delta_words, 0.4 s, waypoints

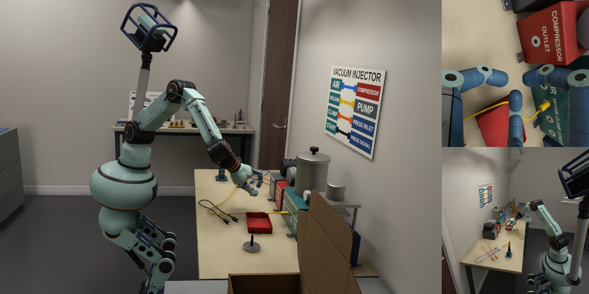R 170 543 1386, 63 72 27, 69 -37 -63, 20, tips 0 -18 133, 16 9 133, -15 9 133. Base. Camera 1439, 1 25 97, 100 -4 0

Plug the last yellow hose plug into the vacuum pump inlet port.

R left 47 down 12 away 133 tipnear 1 ccw 26 tipleft 2 open 1t500499500i500500500m499500500 B500500500
